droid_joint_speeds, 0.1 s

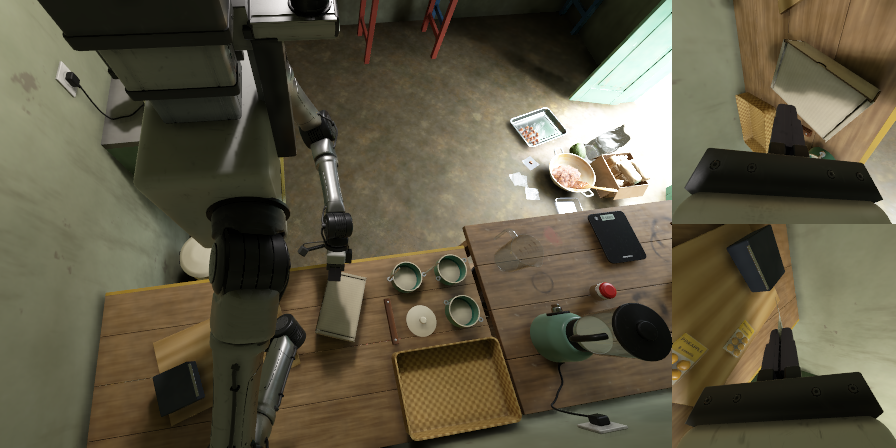R joints -27 61 -54 120 59 -94 -39, -97 -333 232, -88 -11 -47, -47 0 88, 0. L joints 23 13 -87 103 -145 47 -106, 197 -159 223, -10 -70 -71, 11 70 -71, 0. Torso joints 653. Base. Camera 140 -373 1192, 8 37 -93, 99 -11 4

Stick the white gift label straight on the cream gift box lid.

[0.29, 0.00, 0.25, 0.45, 0.41, -0.34, 0.50, 1.00, 0.00, 0.00, 0.00, 0.00, 0.00, 0.00, 0.00, 1.00, 0.000, 0.000, 0.000, 0.00]
